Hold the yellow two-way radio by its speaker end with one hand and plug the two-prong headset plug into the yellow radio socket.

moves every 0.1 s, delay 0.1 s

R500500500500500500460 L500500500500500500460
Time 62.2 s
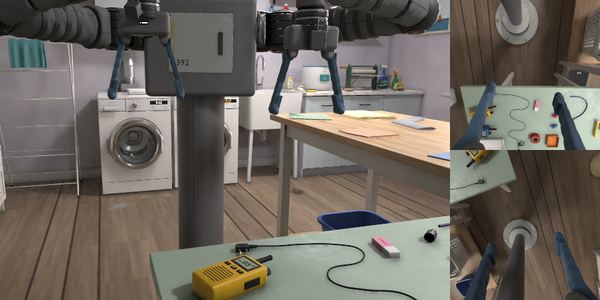C513 R458524460500600500401500486124e377480466 L541530456500600500599500515124e612474499

R502502497498502496460 L497503496499500500460
R505505493496504490460 L492508489499501500460
R511513482493509479500 L483517477498502500500
R519523468489513468500 L474527465497503500460
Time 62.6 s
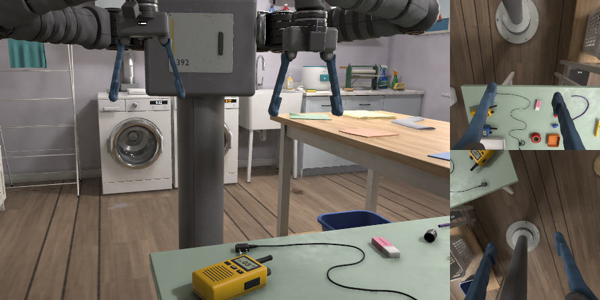C513 R459525459506600498401505488117e376481467 L540532454500600499599500514111e611475498

R528534453488516460460 L465536454496503500460
R534542443488516457460e472596547 L460542447496503501460
R538547438489516457460 L458546444496502501460
R540550436490514457478 L458549443496502501460
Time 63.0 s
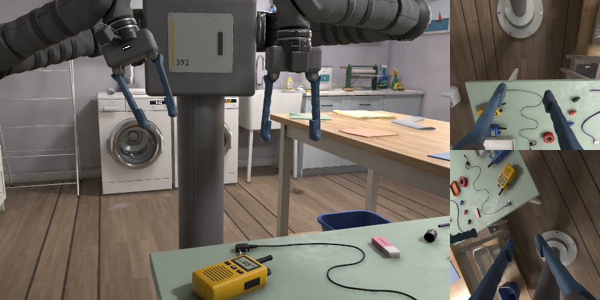C513 R468535445543588483410544501037e366504477 L529543440500600496599501511073e602479488

R541552440492513457500 L459552445495502500476
R541552446493512456500 L460555447495502500500
R536546458494511460500e530581554 L464558451495503500500e452537478
R528537470495509467500 L468560457
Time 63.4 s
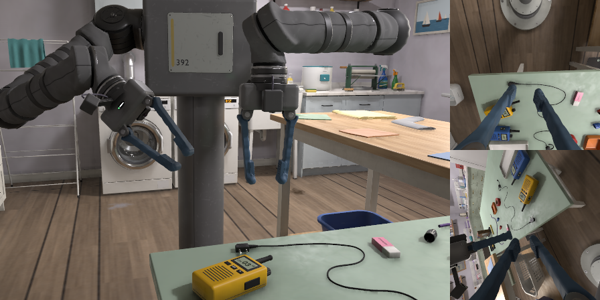C513 R482551427575559470440580506022e368533492 L516559422500600493600501509036e586488477

R518525481496507477500 L475555467496502501500
L483545477
L490530486
hold
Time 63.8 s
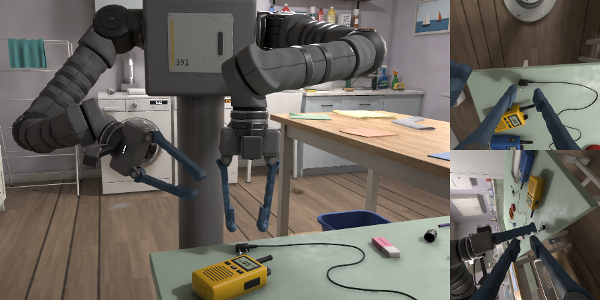C513 R488559420585538463462592507022e375549504 L509576412499600491600501507037e572499472

R501500499500501499500
hold
R500500500 L500501500
hold
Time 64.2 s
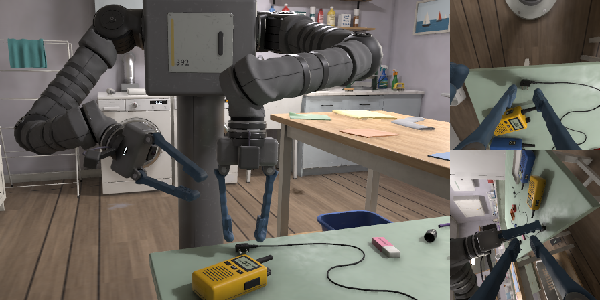C513 R488559420585537462463593507022e376550504 L508579410499599489600502507037e571501472

L500501500
L499504500499500500500
L499508499
L498513499498500500500
L499515499
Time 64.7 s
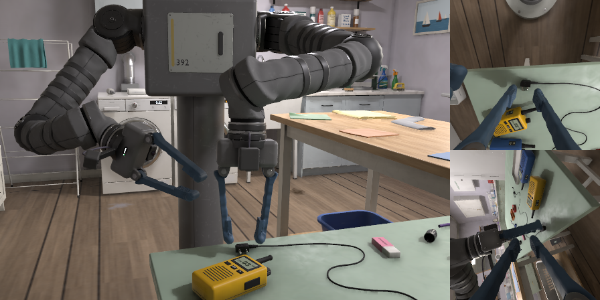C513 R488559420585537462463593507022e376550505 L508580410499599489600502507037e571502472

L499514499
L500511499
hold
L500503500
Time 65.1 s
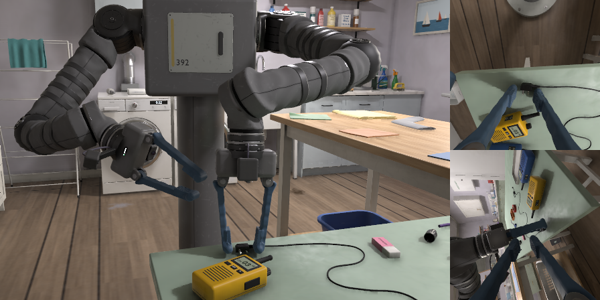C513 R488559420585537462463593507022e376550505 L507584410499599488600502507037e570504472

L500501500500500500479
hold
hold
hold
hold
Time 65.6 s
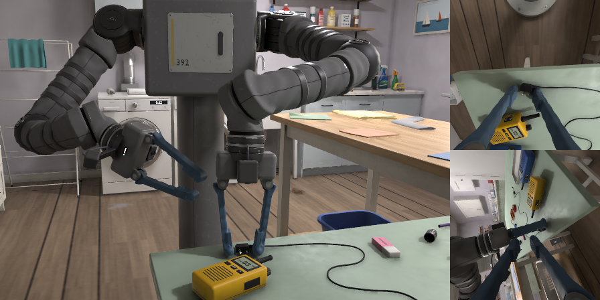C513 R488559420585537462463593507022e376550505 L507585410499599488600502507024e570505472

hold
hold
L500500500499500500492
hold
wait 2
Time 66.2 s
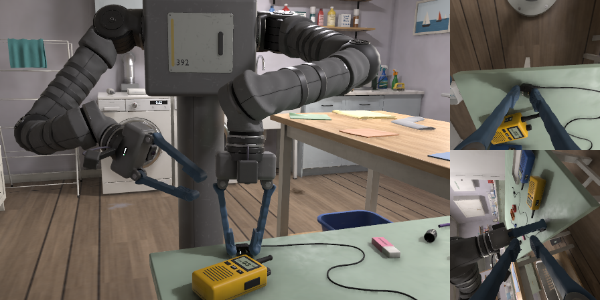C513 R488559420585537462463593507022e376550505 L507585410499599487600502507022e570505472

L500495500501497500500
L501488501501494502500
L501479501503486504500
L502473501504477507500
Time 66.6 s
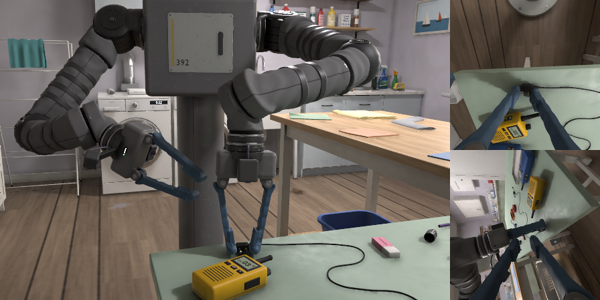C513 R488559420585537462463593507022e376550505 L507584410499599487600502508022e570504472

L502472501506469510500e510499503
L503475502508463511500
L503479502509460512500
R501501499 L503483502510459511500
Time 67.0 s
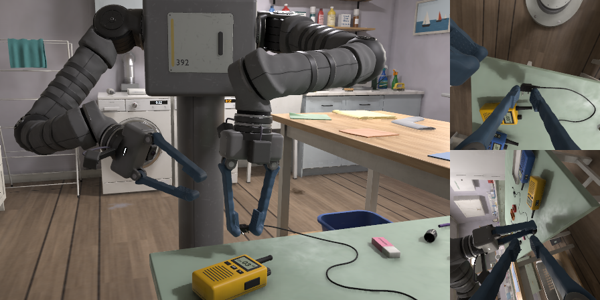C513 R488559420585537462463593507022e376550505 L508575410493599491592510538022e573503473

R506503498 L503487502511459510500
R512505495 L503490502512459510500
R522509491 L503493502513460509500
R528512487 L502495502512463508500e503513505
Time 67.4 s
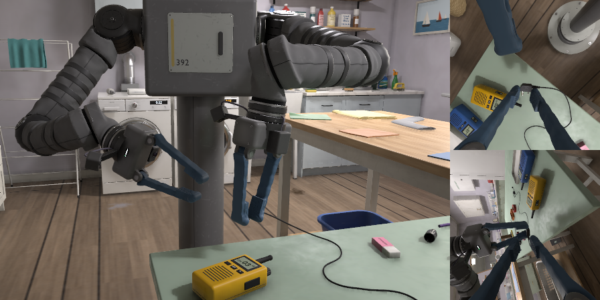C513 R489560420585537463463593507022e377551504 L509570411483599497564513576023e576505475

R529512487 L501496501510470506500
R523510490 L500498501508478505500
R514506494 L500499500505487503500
hold
